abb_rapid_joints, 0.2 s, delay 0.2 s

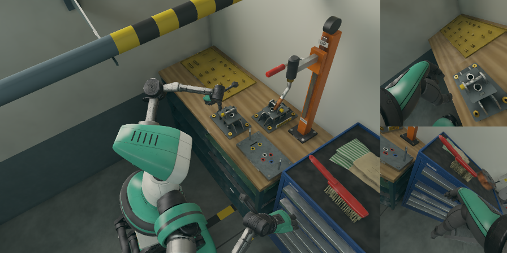R joints 72 118 -28 132 105 -66 28, 420 -354 198, 0 0 -100, 100 0 0, 96, tips 15 -12 123, 21 106 124, 4 106 125, -13 107 122, -28 104 102. L joints 154 51 -120 104 88 -115 134, 528 321 194, 11 1 -99, 6 -100 0, 32, tips 15 -14 124, 15 -79 125, 6 -44 74, -10 -40 66, -22 -39 59. Torso joints 110. Base. Camera 126 -597 1217, 16 63 -76, 90 -40 -15
T_ROB_R: MoveAbsJ [71.9,117.9,-27.6,131.7,105.2,-66.1,27.9], vmax, fine, tool0;
T_ROB_R: g_MoveTo 96.0;
T_ROB_R: Set_thumb [14.9,-12.0,123.1];
T_ROB_R: Set_index [21.1,105.6,124.2];
T_ROB_R: Set_middle [3.9,106.3,125.3];
T_ROB_R: Set_ring [-12.6,106.7,121.6];
T_ROB_R: Set_little [-28.2,104.4,102.2];
T_ROB_L: MoveAbsJ [154.4,51.2,-119.9,104.5,87.6,-114.6,134.5], vmax, fine, tool0;
T_ROB_L: g_MoveTo 32.4;
T_ROB_L: Set_thumb [15.0,-13.9,124.1];
T_ROB_L: Set_index [15.0,-78.8,125.4];
T_ROB_L: Set_middle [6.5,-43.6,73.8];
T_ROB_L: Set_ring [-9.8,-40.2,65.6];
T_ROB_L: Set_little [-21.5,-39.2,59.4];
Set_torso [110.5];
Set_base [0.0,0.0,0.0];

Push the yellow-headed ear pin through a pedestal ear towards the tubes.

T_ROB_R: MoveAbsJ [72.2,118.1,-27.5,131.7,105.5,-66.3,27.8], vmax, fine, tool0;
T_ROB_L: MoveAbsJ [157.1,51.7,-121.8,106.3,89.5,-114.8,135.1], vmax, fine, tool0;
T_ROB_L: Set_index [15.4,-78.9,125.3];
T_ROB_L: Set_ring [-9.8,-40.3,65.7];
T_ROB_L: Set_little [-21.4,-39.2,59.5];
Set_torso [109.2];
Set_base [0.0,-0.1,0.0];
